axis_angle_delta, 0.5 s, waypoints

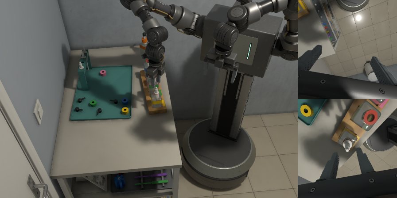R 401 -316 191, 1 0 -100, -99 10 -1, 40. L 457 23 411, 0 0 -100, 0 100 0, 110. Base. Camera 1473 262 1289, -61 -36 -71, -47 88 -4

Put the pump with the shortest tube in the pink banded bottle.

right position: 0.0 0.1 0.6; rotation: -0.85 0.53 -0.02 0.3
left position: 0.1 0.0 0.0
base: 0.0 0.0 0.0
